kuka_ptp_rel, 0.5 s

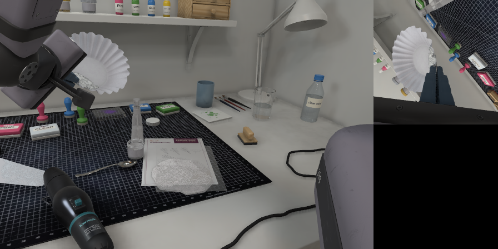R joints 0 50 96 -103 58 97, 632 -223 206, 46 -82 -34, 47 55 -69, 3. Torso joints 810. Camera 209 214 356, 30 -87 -40, -93 -35 5

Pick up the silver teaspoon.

PTP_REL {A1 4.89, A2 1.24, A3 -1.65, A4 9.12, A5 -16.26, A6 -29.63}
GRIP(4.5)
